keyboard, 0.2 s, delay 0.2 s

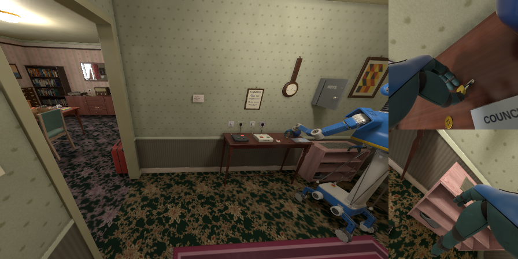R 2048 865 1388, 4 100 0, -3 0 100, 96, tips 15 -12 123, 21 106 124, 4 106 125. L 1407 816 1720, -5 100 -5, 39 -3 -92, 18, tips 15 -31 124, 21 -63 125, 4 -63 125. Base. Camera 838, 1 40 92, 100 -3 0

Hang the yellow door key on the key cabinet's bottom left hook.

L> a1 f3 w1
